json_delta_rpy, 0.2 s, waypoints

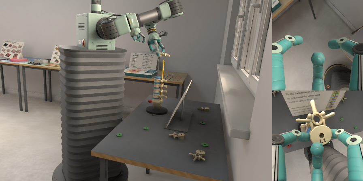R 388 -175 383, 5 -47 -88, -100 -8 -2, 37, tips 0 -25 136, 27 19 149, 18 -11 95. L 525 329 436, 57 15 -81, 49 -85 19, 48, tips 0 32 139, 38 -22 146, 18 11 95. Base. Camera -434 -1434 523, 46 85 -25, 89 -46 5

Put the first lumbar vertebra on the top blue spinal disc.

{"right": {"position": {"x": 0.2, "y": 0.1, "z": -10.1}, "grip": 0.15, "thumb": {"thumb_x": 0.0, "thumb_y": 4.4, "thumb_z": -2.0}, "index": {"index_x": -7.6, "index_y": -8.5, "index_z": -2.5}, "middle": {"middle_x": 0.1, "middle_y": -0.1, "middle_z": 0.0}}, "left": {"position": {"x": 0.3, "y": 0.3, "z": -0.2}, "rotation": {"roll": 0.1, "pitch": 0.0, "yaw": 0.0}, "thumb": {"thumb_x": 0.0, "thumb_y": -0.1, "thumb_z": 0.0}, "index": {"index_x": 0.2, "index_y": -0.2, "index_z": 0.0}, "middle": {"middle_x": -0.1, "middle_y": 0.0, "middle_z": 0.0}}}
